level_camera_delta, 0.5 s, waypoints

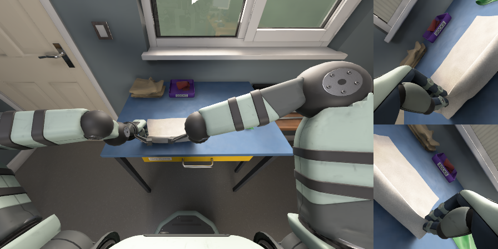R 17 448 340, 0 99 12, -5 -12 99, 0, tips 12 30 105, 18 41 105, 4 42 105, -11 39 102. L -185 451 335, 1 99 12, -4 13 -99, 0, tips 12 -30 105, 19 -41 105, 3 -41 105, -11 -38 102. Base. Head 0 49. Camera 1328, 0 75 66, 100 0 0

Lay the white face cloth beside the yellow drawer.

R500501539523500501500t502519493i498491496m500495497r500500500 L499501535523500499500t503482493i498510497m500504498r500500500 B500500500
